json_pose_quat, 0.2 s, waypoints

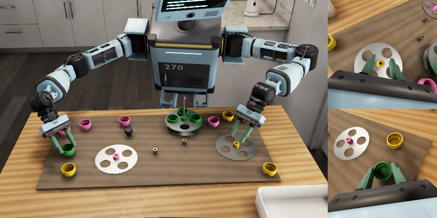R 683 -422 53, 40 53 -75, 79 -61 -1, 48. L 556 253 68, 50 -44 -74, -65 -76 1, 40. Base. Camera 1614 87 920, -82 -10 -57, -12 99 -1
{"right": {"position": [0.683, -0.422, 0.053], "rotation": [0.161, -0.841, -0.410, -0.315], "gripper": 0.048}, "left": {"position": [0.556, 0.253, 0.068], "rotation": [0.129, 0.877, -0.321, 0.335], "gripper": 0.040}, "base": [0.000, 0.000, 0.000]}

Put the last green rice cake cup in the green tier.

{"right": {"position": [0.668, -0.384, 0.073], "rotation": [0.184, -0.813, -0.460, -0.306], "gripper": 0.045}, "left": {"position": [0.555, 0.253, 0.067], "rotation": [0.131, 0.875, -0.325, 0.333]}}
